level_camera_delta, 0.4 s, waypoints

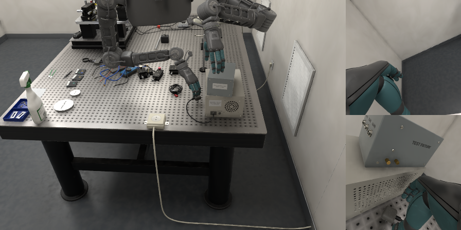R 83 856 1328, 14 99 8, 49 0 -87, 62, tips 15 9 125, 21 86 126, 4 85 125, -12 86 122. L 138 572 1086, 0 100 0, -21 0 98, 96, tips 15 12 123, 21 -106 124, 4 -106 125, -13 -107 122. Base. Camera 941, -2 61 79, 100 4 0

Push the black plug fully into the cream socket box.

R502505500500499500496t500504500i500496500m500496500r500496500 L500500500 B500500500
